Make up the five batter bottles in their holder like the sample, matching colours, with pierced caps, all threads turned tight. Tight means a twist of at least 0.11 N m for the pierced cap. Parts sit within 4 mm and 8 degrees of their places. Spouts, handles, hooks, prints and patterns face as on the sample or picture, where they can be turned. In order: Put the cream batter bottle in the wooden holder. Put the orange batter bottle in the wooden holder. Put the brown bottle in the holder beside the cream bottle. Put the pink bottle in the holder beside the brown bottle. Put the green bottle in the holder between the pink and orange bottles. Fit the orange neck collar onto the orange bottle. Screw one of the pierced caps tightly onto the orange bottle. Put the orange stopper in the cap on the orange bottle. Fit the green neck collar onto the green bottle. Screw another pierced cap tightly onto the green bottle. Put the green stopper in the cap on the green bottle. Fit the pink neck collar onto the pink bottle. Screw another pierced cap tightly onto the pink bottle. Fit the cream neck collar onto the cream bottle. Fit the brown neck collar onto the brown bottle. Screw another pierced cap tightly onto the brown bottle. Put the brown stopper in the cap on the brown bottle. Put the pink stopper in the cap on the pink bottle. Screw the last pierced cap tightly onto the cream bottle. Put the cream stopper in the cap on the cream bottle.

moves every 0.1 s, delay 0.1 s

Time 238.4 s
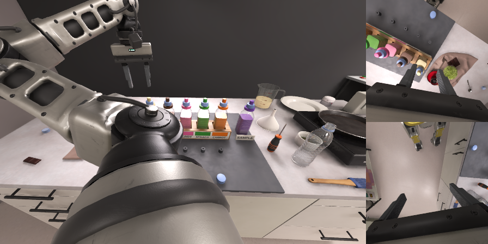C536 R582527231500600500472500596110e576487161 L467546360500600500402500478050e425518308 E574537

hold
hold
hold
hold
hold
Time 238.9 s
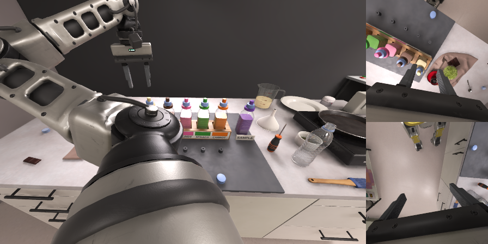C536 R582527231500600500472500596110e576487161 L467546360500600500402500478050e425518308 E574537

done
